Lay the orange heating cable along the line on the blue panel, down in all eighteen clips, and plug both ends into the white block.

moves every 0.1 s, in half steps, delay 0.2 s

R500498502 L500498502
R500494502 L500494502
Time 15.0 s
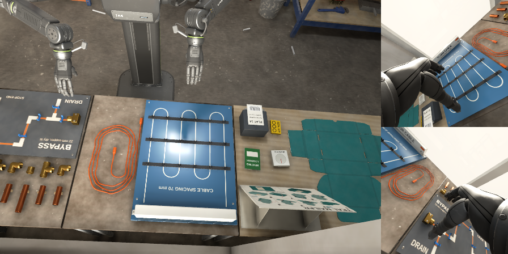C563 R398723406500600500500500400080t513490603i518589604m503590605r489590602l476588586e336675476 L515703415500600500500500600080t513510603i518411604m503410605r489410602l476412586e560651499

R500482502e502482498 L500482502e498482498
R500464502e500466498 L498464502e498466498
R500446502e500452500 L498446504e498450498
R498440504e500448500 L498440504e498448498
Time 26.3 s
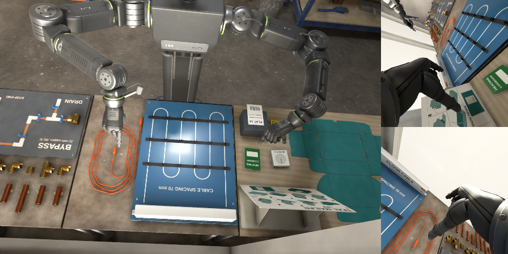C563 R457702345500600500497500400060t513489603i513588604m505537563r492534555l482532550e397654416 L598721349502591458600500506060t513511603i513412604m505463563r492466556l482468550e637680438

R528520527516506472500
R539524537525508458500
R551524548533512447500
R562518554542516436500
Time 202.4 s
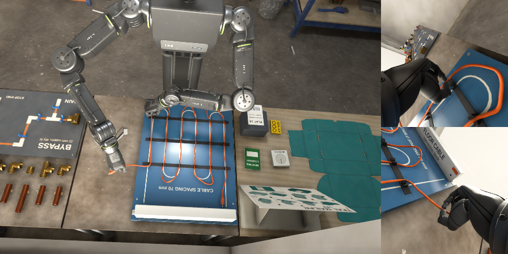C563 R450768333500600498546498411000t515530591i516544592m505538553r492536547l482535543e400697415 L476772402497599484599500485000t514469591i516455592m505463554r492465548l482466544e573721397

R524496467490440519500 L502498518500492500500t501493496i501506496m500499499l500499500
R528498470486440516500 L502498518502492500500t501492496i501507496r500499499l500499499
R533498473484442514500 L502498518502494500500t502491495i501508495
R539498475481442511500 L501498520502494500500t502490495m500500499
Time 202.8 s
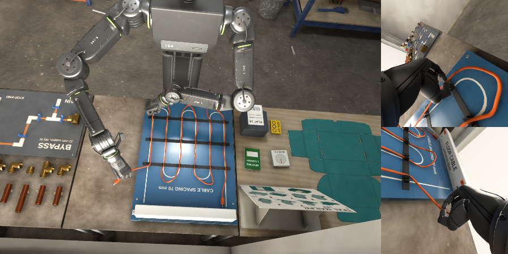C563 R453768326491599491574501433000t515530591i516544592m505538553r492536547l482535543e406696407 L476771404498599484599500490000t513469591i517456592m505463554r492465548l482465544e573723399

R543500476481442509500 L501500520502494500500
R549502477481440507500 L500500518502494500500
R554504479480442505500 L502498518i502509495
R560504482482444504500 L502498516500496500500
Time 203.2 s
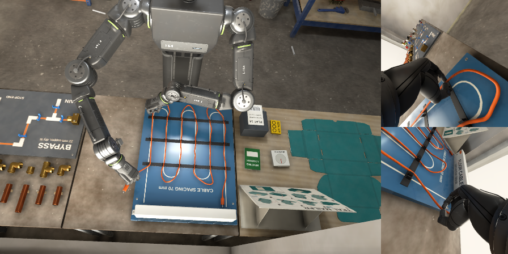C563 R460768321490597477593500463000t515530591i516544592m505538553r492536547l482535543e414700403 L476772406499599486600500494000t513469591i516456592m505462553r492464547l482465543e573725400

R561506486484450502500 L502500514500496500500
R555506491488460502500 L501500510t503490494
R544506496492472501500 L501500506t502492496i501507496r500500499
Lt502494497i501504497
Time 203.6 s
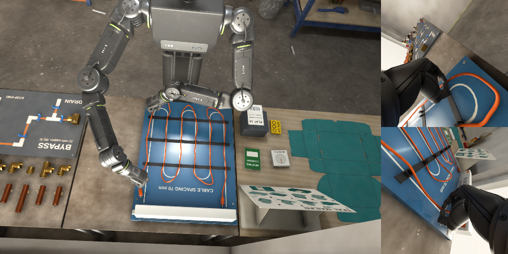C563 R470769317498594465600500495000t515530591i516544592m505538553r492536547l482535543e424704398 L476772408500599486600500496000t513469591i516456592m505462553r492464547l482465543e573726401

R510500501498494500500 Lm500500501r500501500
Lr500500501l500501501
hold
Lm500500501r500500501
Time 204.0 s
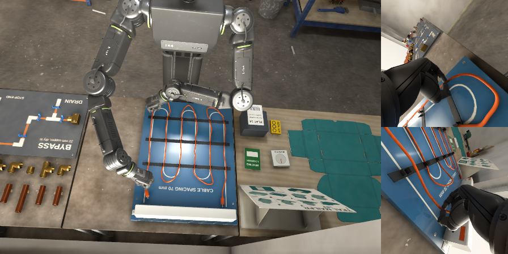C563 R475770316501593463600500504000t515530591i516544592m505538553r492536547l482535543e430706396 L477772409500599486600500496000t513469591i516456592m505462553r492464547l482465543e573726402

Li501505498
hold
R502500500502504500500 L502500502
R501506492506510501500 L500504502
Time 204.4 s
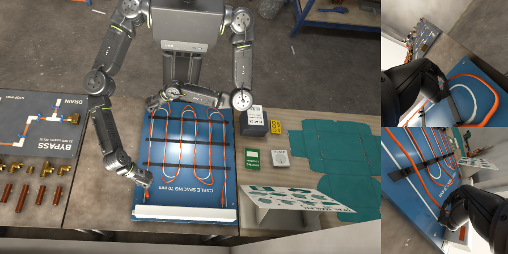C563 R475770316501593463600500504000t515530591i516544592m505538553r492536547l482535543e430706396 L477772409500599486600500496000t513469591i516456592m505462554r492464548l482466544e573726402

R502514488512518500500 L500508502
R502520488516522500500 L500514502
R503524492514524500500 L503518504i501505497
R501524496510518501500 L503524506t502492496i501506496
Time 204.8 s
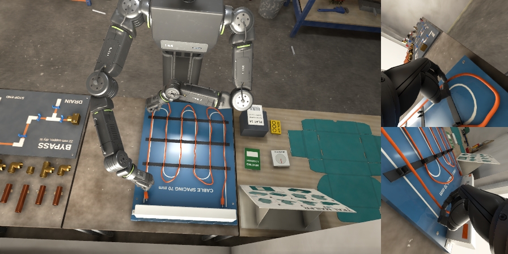C563 R475772314499595468600500497000t515530591i516544592m505538553r492536547l482535543e433706395 L476773408500599486600500496000t513469591i516456592m505462554r492464548l482466544e573727402

R500524500506512499500 L501526508i501507496m500500499r500500499l500499499
R500522500 L501526508t503491495i501508495
R504518501 L499522508t503490495r500499499
R514510502498496500500 L497514508t503490494i501509494m500500499
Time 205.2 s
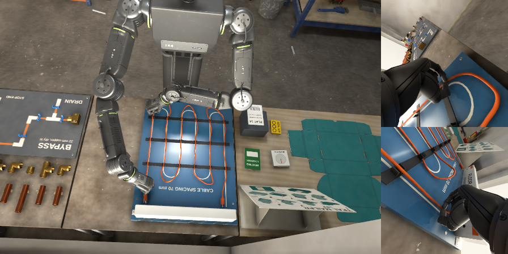C563 R475777314497597474599500487000t515530590i516544592m505538553r492536547l482535543e438707394 L477777408500599486600500497000t513469591i518456592m505462554r492464548l481465543e573728403

R525502505496492501500 L493508507
R529498506496488501500 L491504505
R531498506496488501500 L489504506
R531498506496488501500 L489504506i502508495
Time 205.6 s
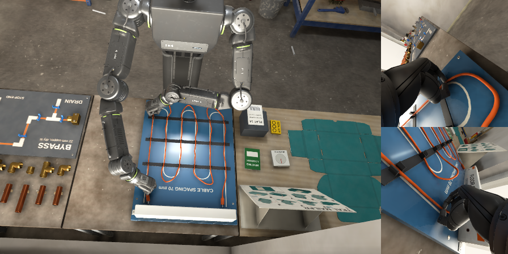C563 R477779314497596473599500490000t515530590i516543592m505538553r492536547l482535543e442708393 L476779408500599486600500496000t512469591i516456591m505462553r492464547l481465543e573729404

R523498505 L489504506t503489495
R500500502500502500500
R482500498504510499500
R467500496504516499500
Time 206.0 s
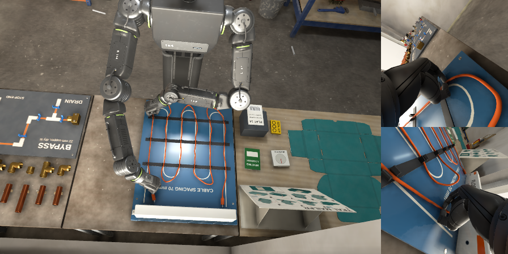C563 R482779315499596471600500495000t515530590i516543592m505538553r492536547l482535543e445709393 L475779408500599486600500496000t512470590i516457591m505462553r492464547l481465543e571729404

R467500498504514499500
R478500499502510500500
hold
R494500501
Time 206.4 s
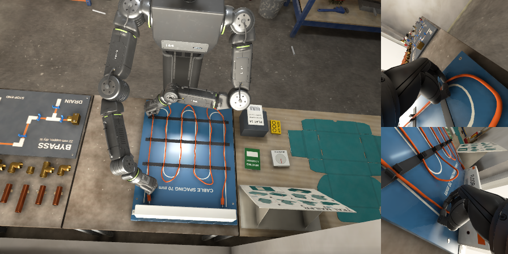C563 R478779314497597474599500488000t515530590i516543592m505538553r492536547l482535543e443709393 L474779408499599486600500496000t512470590i516457591m505462553r492464547l481465543e571729404

hold
hold
hold
Rt501509496i501492495 Lt503490496i501507496
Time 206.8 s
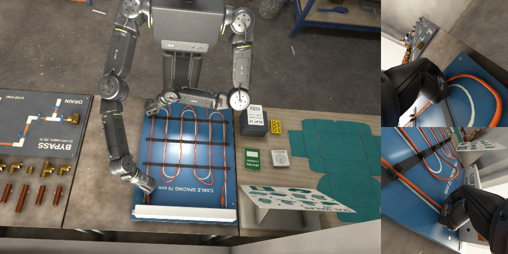C563 R477779314496597474599500486000t515530590i516543592m505538553r492536547l482535543e442709393 L474779408499599486600500496000t512470590i516457591m505462553r492464547l481465543e571729404

Rt500503498i500499498m500499503r500499501l500500501 Lt502496498i500500498m500501502r500501501l500500501
Rt500495500i499509500m500500506r500499505l500499502 Lt502504500i499491500m500501507r500502505l500501503
Rt499491501i498513500m500499508r500498507l501498506 Lt501508500i497486501m500500507l501502506
Rt499490502i498514501m500500505r500499507l500499504 Lt503509500i498485501m500499506
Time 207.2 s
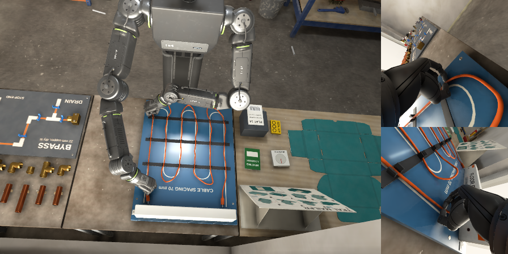C563 R477779314496597474599500486000t515530590i516544591m505537554r492535548l482535543e442709393 L474779408499599486600500496000t512470590i518457591m505463554r492464548l481465543e571729404

Rt500494501i498512501m500499504 Lt502508501i497488501m500500504
Rt500497500i498508500m500500503l500500501 Lt501506501i497490501r500500502l500501502
Rt500498500l501500502 Li497493501l500500501
R501498504i499504500m500500501e501492496 Lt500499500i499499501r500501503e499494494
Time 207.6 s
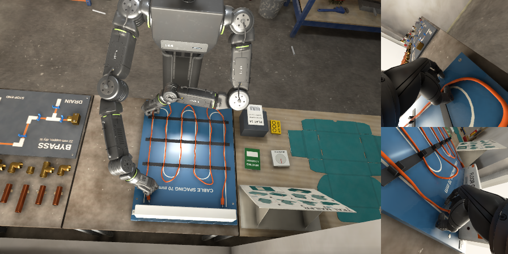C563 R476779314497597474599500486013t514522591i514558591m505537561r492534555l482533548e442709393 L474779408499599486600500496013t514479590i515443590m505463561r492466552l482467549e571729404

R501496506t500503499i500497500m500500499 L500498500t500494499i501506500m500500499r500500501l500500499
R501486508t501505499i501494500m500500497r500500497l500500498 L500490500t500491498i501510498m500500497r500500498l501500498
R501466508t501506499i501493499 L502472502t501491497i502510497
R491448505496498501500t500498501i500500501m500500501r500500501l500500501 L504448501t500503501i500498501m500500501r500500501l500500501
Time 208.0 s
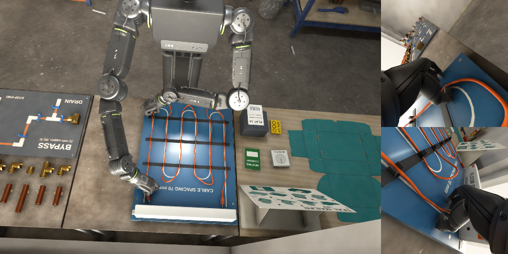C563 R476779314496597474599500486014t514522590i514561591m505537562r492534555l482533550e442708393 L474779408500599486600500496011t514477590i514443591m505463562r492466555l482467549e570728403

R466444504486496502500t500497500i500499500r500500502 L512422498t500506502r500500502
R448454505476494503500t500496501i500501501l500500502 L522414481496500501500t500508502
R444468503472494504500 L533430445490500501500t499503501r500500501
R452480502474496503500t500499500 L540456410482500500500
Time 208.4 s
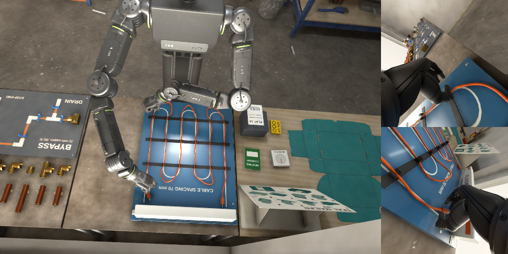C563 R473771314496595470599500488012t515522590i514557591m505537562r492534555l482533550e433705394 L475769408499599486600500496011t514477590i515444591m506464561r492466555l482467549e571726401

R466490501478496503500 L545480385478500501500t500499500
R476494501482496502500 L546492377478500501500
R484494500482496500500 L544498373478498501500
R488494502484496500500 L542498373476498501500e532458484
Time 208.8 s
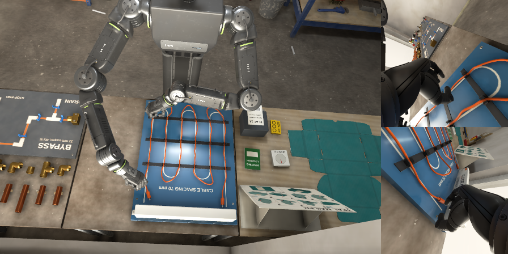C563 R465768314495589456600501490013t515521590i514557592m505537562r492534555l482533550e422704399 L481762392499597476600500496013t514479591i515443591m505463562r492466555l482467550e578718396

R492494501482496500500 L540498374476500501500
R498494500482496502500 L538498374476500499500
R504496501482496502500 L536498374476500501500
R510496501482498500500 L536500374474500501500
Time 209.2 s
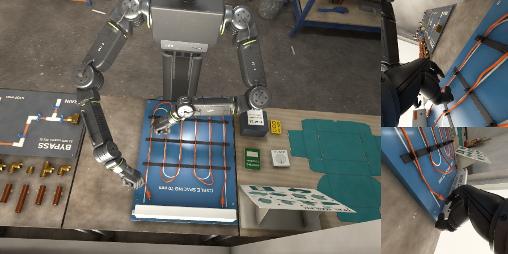C563 R463767313496584446600500493013t515521590i514557592m505537562r492534555l482533550e418706402 L489762369499593463600500496013t514479591i515443591m505463562r492466555l482467550e585711393

R514494500482498500500 L535498372474500501500
R520494499482496500500 L533500372474500501500
R524496501482496500500 L532500373476498501500
R528498500482496500500e506506499 L530504373476498501500
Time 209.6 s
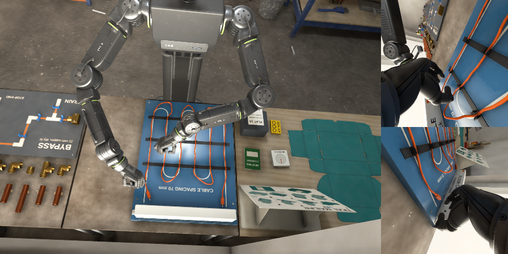C563 R464766312496578438600500494013t515521590i515557592m505537562r492534555l482533550e416707404 L495761346498586450600500496013t514479591i515443591m505463562r492466555l482467550e586706391

R532498500486498500500e509502495 L528506375476500501500
R534498499490498501500e513502492 L525504382476500501500
R533498502e515502490 L524502394478500501500
R529500502 L520498409480498501500
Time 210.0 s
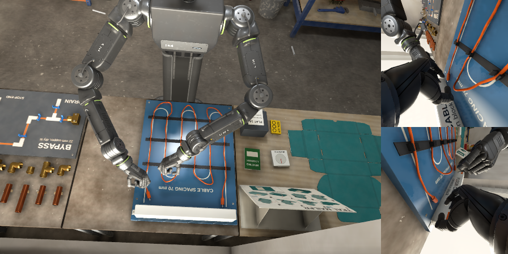C563 R469766312498572430600500496013t515521590i515557592m505537562r492534555l482533550e417708405 L500762323497579439600500496013t514479591i515443591m505463562r492466555l482467550e582702388

R523500503 L515496429484498500500
R517500504 L510498452488498500500
L505498477e478510501
Le488504500
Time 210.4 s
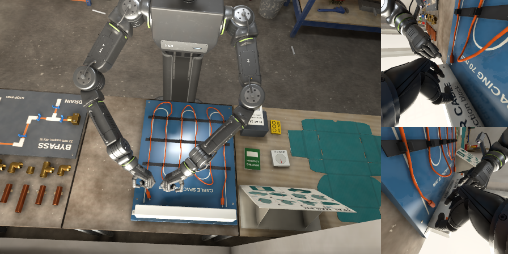C563 R474766311497571429600500497013t515521590i515557592m505537562r492534555l482533550e419708403 L503762306497572430600500497013t514479591i515443591m505463562r492466555l482467550e574699385

L501498504
hold
hold
hold
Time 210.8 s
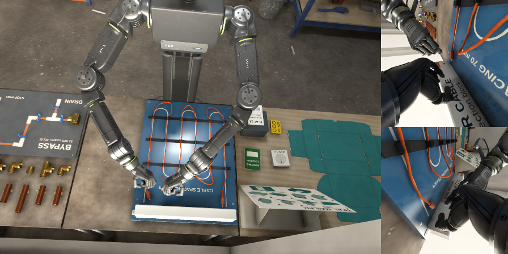C563 R474766312498571429600500497013t515521590i515557592m505537562r492534555l482533550e419708403 L503762304498570429600500497013t514479591i515443591m505463562r492466555l482467550e571699385

hold
R503496504 L501496508
L501496510
hold
hold
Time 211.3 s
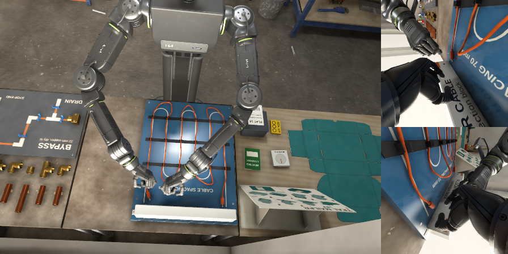C563 R474766312498571429600500497013t515521590i515557592m505537562r492534555l482533550e419708403 L503762304498570429600500497013t514479591i515443591m505463562r492466555l482467550e571699385

hold
R503502504500488500500
R504508503500478500500
R508516503500468500500
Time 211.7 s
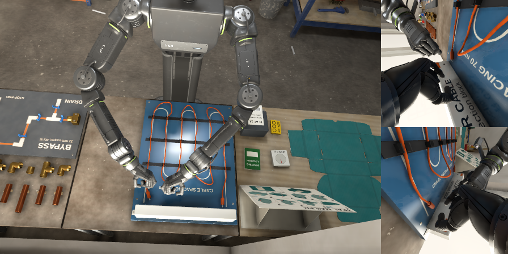C563 R474766312498571429600500497013t515521590i515557592m505537562r492534555l482533550e419708403 L503762305498570429600500497013t514479591i515443591m505463562r492466555l482467550e572699384

R510518501500464500500
R510526501500464500500
R508532503500468498500
R506534503500478498500
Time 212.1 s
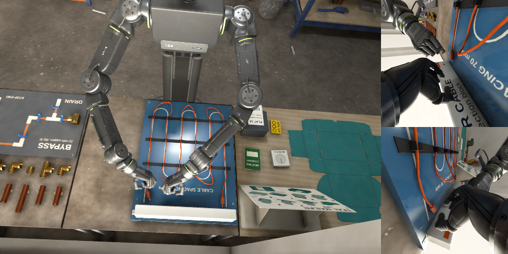C563 R476769311511571430599500516013t515521590i515557592m505537562r492534555l482533550e424713403 L503762305498570429600500497013t514479591i515443591m505463562r492466555l482467550e572698384

R504532503
R503528504
R501526504
R501516504
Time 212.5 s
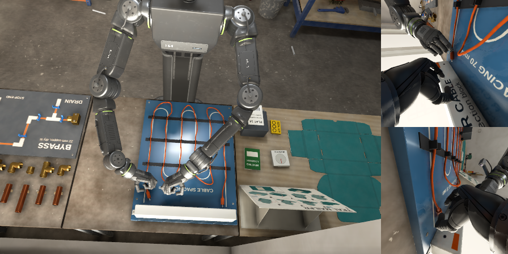C563 R477775311520571432596499528013t515521590i515557592m505537562r492534555l482533550e433715401 L503762304498570429600500497013t514479591i515443591m505463562r492466555l482467550e572698384

hold
hold
hold
Rt500502500i500497500
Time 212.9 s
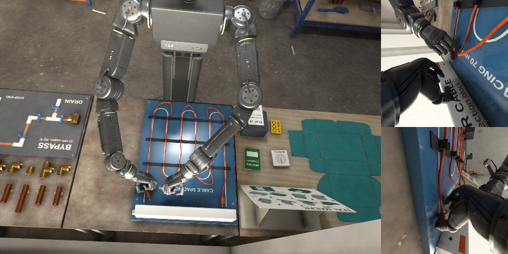C563 R477778311520571432596499528013t515521590i515557592m505537562r492534555l482533550e436717400 L503762305498570429600500497013t514479591i515443591m505463562r492466555l482467550e572698384

Rt500505500i500495500
hold
Ri501495500
Ri501495500
R501498504t500501500i501495500
Rt500502500i500495500
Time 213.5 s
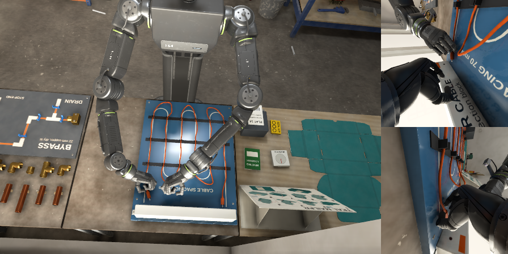C563 R477778311520571432596500528006t515526590i515553592m505537562r492534555l482533550e436717400 L503762305498570429600500497013t514479591i515443591m505463562r492466555l482467550e572698384

Rt500503500i500495500
Ri501495499
Rt500504500i501495499
Rt500504500i501495499
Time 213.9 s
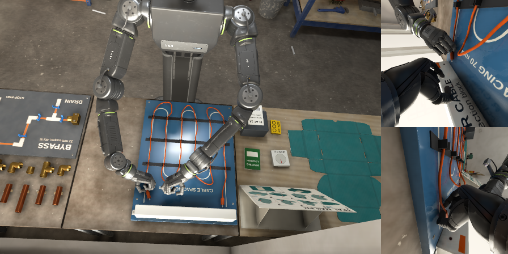C563 R477778311520571432596500528001t515528590i515547592m505537562r492534555l482533550e436717400 L503762305498570429600500497013t514479591i515443591m505463562r492466555l482467550e572698384

Rt500502499i500497499
Rt501506497i501494496m500500498r500500498l500500498
Rt501509495i502491494m500500497
Rr500500497l501500498
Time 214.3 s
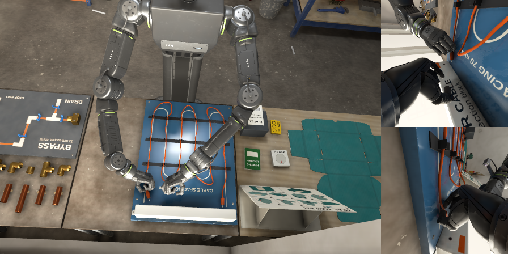C563 R477778312520571432596500528000t515529591i516545592m505537562r492534555l482533550e436717400 L503762305498570429600500497013t514479591i515443591m505463562r492466555l482467550e572699384

Rm500500497l501500498
Rm500500497r500500498
Rr500500498l500500498
Rm500500497r500500498l500500498
hold
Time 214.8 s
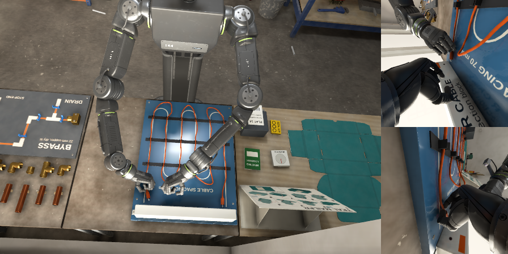C563 R477778312520571432596500528000t515529591i516545592m505537558r492534552l483533547e436717400 L503762305498570429600500497013t514479591i515443591m505463562r492466555l482467550e572699384

R500496502m500500498r500500498l500500498
R500488502m500500498r500500498
R500476502500502500500
R500472498500510500500t500507497i501493496m500501498r499501498l500501499
R497474494498518500500t500504498i501495498
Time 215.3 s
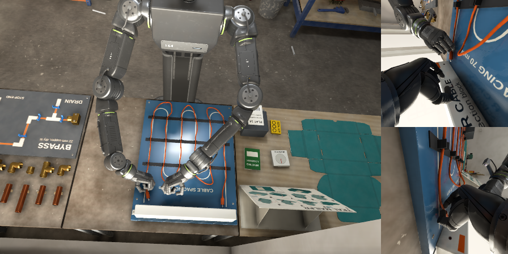C563 R477777311520571432596500528000t515529591i516545592m505537554r492534549l482533544e435716400 L503762305498570429600500497013t514479591i515443591m505463562r492466555l482467550e572699384

R495482491498524500500m500501500r499501500
R494488489500526500500i501495497m500500501r500501500e486492500
R494492487500526500500t500505498e492490497
R494492487500526500500
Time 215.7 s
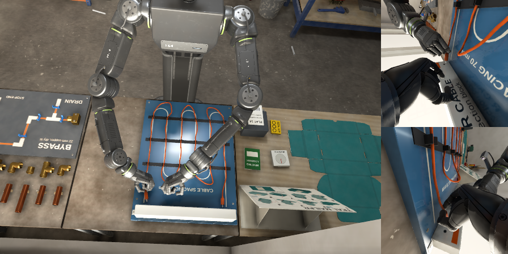C563 R476773310512571430598500517000t515529591i516545592m505538553r491535548l482534544e431716402 L503762305498570429600500497013t514479591i515443591m505463562r492466555l482467550e572698384

R494494489500526500500
R497494492498522500500
R497496496498514500500
hold
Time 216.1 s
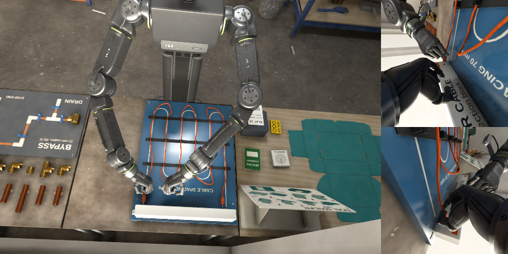C563 R475773307501571430600500502000t515529591i516545592m505538554r492535548l482534544e428714401 L503762305498570429600500497013t514479591i515443591m505463562r492466555l482467550e572698384

R500498502500502500500
hold
hold
R504498501508500499500
R504498499512502500500
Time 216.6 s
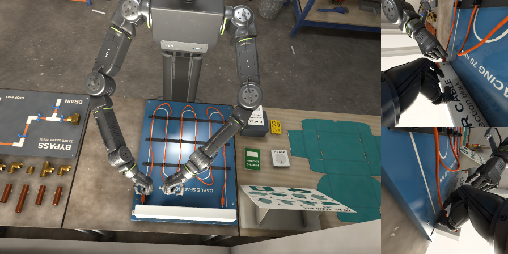C563 R474773306498571429600500497000t515529591i516545592m505538554r492535548l482534544e428713401 L503762305498570429600500497013t514479591i515443591m505463562r492466555l482467550e572698384

R503498496512502500500
R503496494
R503498492
R501496492
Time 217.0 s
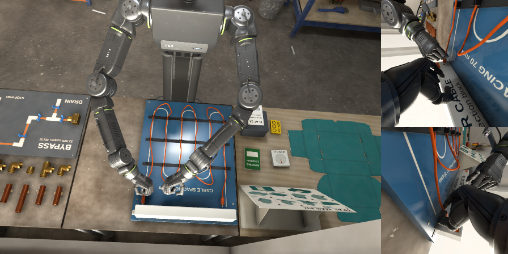C563 R475773306498575434600500496000t515529591i516545592m505538554r492535548l482534544e430712400 L503762305498570429600500497013t514479591i515443591m505463562r492466555l482467550e572698384

R501496494
R499496496t500505498i501494497
Rt500506498r500501500
Rt500507497i501493496m500500499l500501500
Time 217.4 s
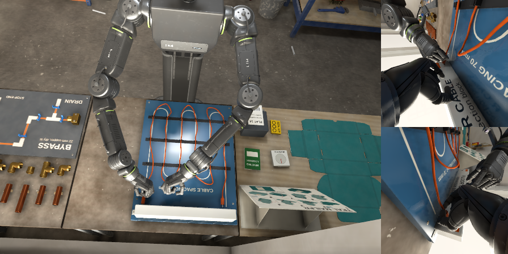C563 R475773304498575434600500496000t515529590i516544592m505538554r492535548l482534544e432712398 L503762305498570429600500497013t514479591i515443591m505463562r492466555l482467550e572698384

Rt500508497i502492496r500501499
Rt500509496i502491495l500501499
R501496504
R499496508
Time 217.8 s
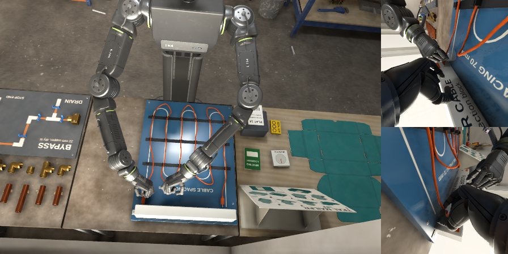C563 R475773304498575434600500496000t515530590i516544592m505538553r492536548l482535543e433712398 L503762305498570429600500497013t514479591i515443591m505463562r492466555l482467550e572699384

R499496510502500500500
R499498510506498499500t500508496i502492495
R501498508512498500500t500505498i501495497
R501498504516496500500t500504498l500500501
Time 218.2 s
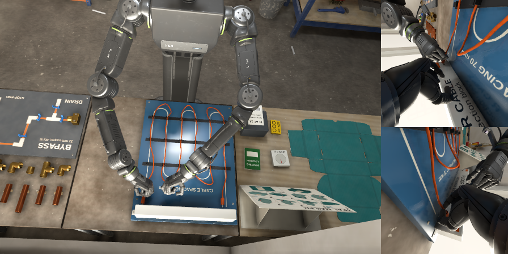C563 R475773305498576435600500496000t515530590i516544592m505538553r492536547l482535543e431712399 L503762304498570429600500497013t514479591i515443591m505463562r492466555l482467550e572699384

R502498500m500500501r500500501l500499501
R501498496508498499500
R501498492
R499496492
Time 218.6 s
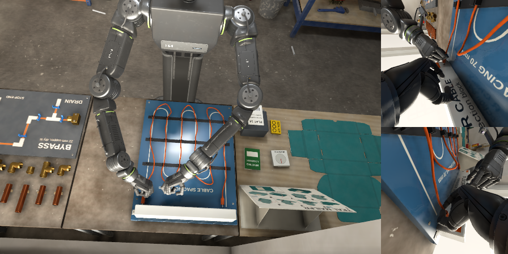C563 R475773305499580441600500498000t515530590i516544592m505538553r492536547l481535543e434711397 L503762304498570429600500497013t514479591i515443591m505463562r492466555l482467550e572698384

R499496494t500505498m500500501
R499496496t500506498i501494497
Rt500507497i501493496m500500499
Rt500508497r500500499
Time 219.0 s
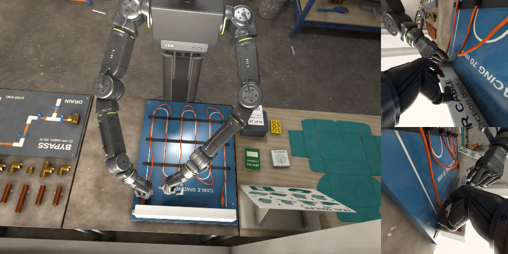C563 R475774304500581442600499498000t515529590i516544592m505538554r492536548l481534544e437710396 L503762305498570429600500497013t514479591i515443591m505463562r492466555l482467550e572698384

Ri502492495l500501499
Rt500509496i502491495
R499496494
R499496490
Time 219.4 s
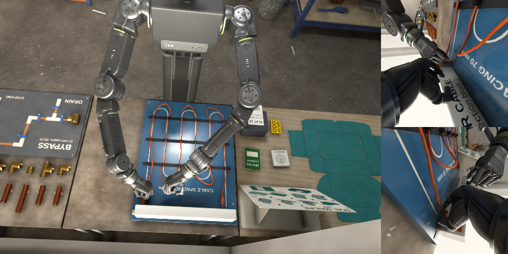C563 R475774304500581442600499498000t516530590i516544592m506538553r492536547l481535543e438710395 L503762305498570429600500497013t514479591i515443591m505463562r492466555l482467550e572699384

R500494486
R498494484
R500494482
R498496482
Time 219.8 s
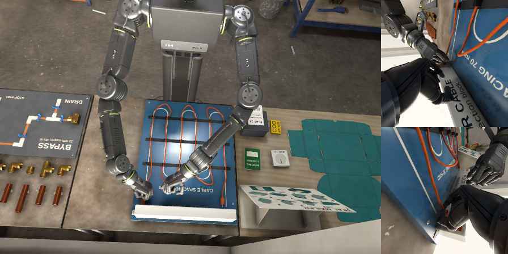C563 R475774303500581442600499499000t516530589i516544591m506538553r492536547l481535543e441710394 L503762305498570429600500497013t514479591i515443591m505463562r492466555l482467550e572699384

hold
hold
hold
R499496492 L500502498
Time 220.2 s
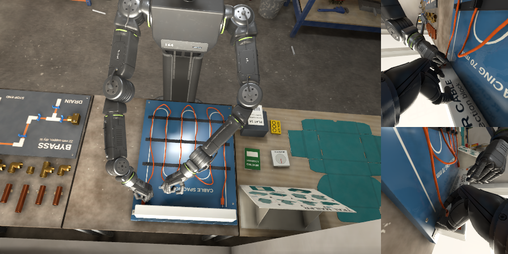C563 R475774301500581442600499499000t517530588i516544591m506538553r492536547l481535543e448708392 L503761306498570429600500497013t514479591i515443591m505463562r492466555l482467550e572699384

hold
hold
hold
R499496494
